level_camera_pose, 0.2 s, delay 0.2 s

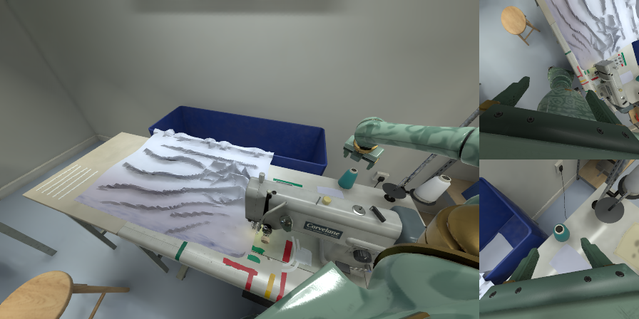R 487 462 509, 38 87 32, 62 1 -79, 82. L -248 -19 106, -5 99 10, 88 0 47, 110. Base. Head -28 42. Camera 673, 0 67 74, 100 0 0
R622616377538587532562501421082 L438495276495599510588500547110 B500500500 E500500

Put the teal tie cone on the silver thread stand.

R625625380538587532562502422082 L438495277
